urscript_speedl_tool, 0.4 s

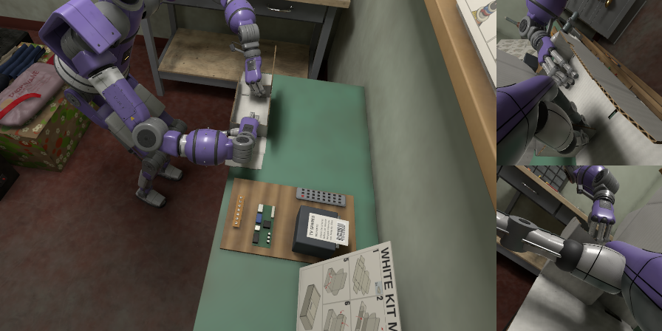R 45 928 816, 10 89 45, 16 -46 87, 89, tips 123 3 33, 22 106 124, 5 107 125, -13 106 121. L 86 887 999, 39 92 -6, 14 1 99, 0, tips 13 -38 124, 22 -50 126, 3 -49 124, -12 -49 121. Base. Camera 1674, 4 81 58, 100 -5 0

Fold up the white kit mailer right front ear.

speedl(in_tool([0.000, 0.000, 0.000, 0.00, 0.00, 0.00]), a=5) # right
rq_move(61) # right
set_thumb([0.000, 0.000, 0.000]) # right
set_index([-0.003, -0.008, 0.003]) # right
set_middle([-0.001, -0.003, 0.001]) # right
set_ring([0.000, -0.003, -0.001]) # right
speedl(in_tool([-0.007, 0.004, -0.007, -0.01, 0.00, -0.03]), a=5) # left
rq_move(255) # left
set_thumb([-0.017, 0.095, 0.050]) # left
set_index([0.009, -0.059, 0.028]) # left
set_middle([-0.003, -0.026, 0.013]) # left
set_ring([-0.002, -0.013, 0.005]) # left
set_base([0.000, 0.000, 0.000])
